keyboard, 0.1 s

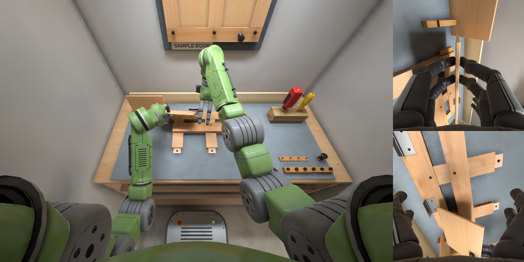R 48 548 488, -3 99 -14, -17 -14 -98, 126, tips 18 -90 136, 18 90 136, -18 90 136, -18 -90 136. L -158 550 480, 10 67 74, 4 -74 67, 0, tips 18 5 146, 18 -10 146, -18 -10 146, -18 5 145. Base. Head 0 56. Camera 703, 0 83 56, 100 0 0

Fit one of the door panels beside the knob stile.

L> d14 f3 s4 i4
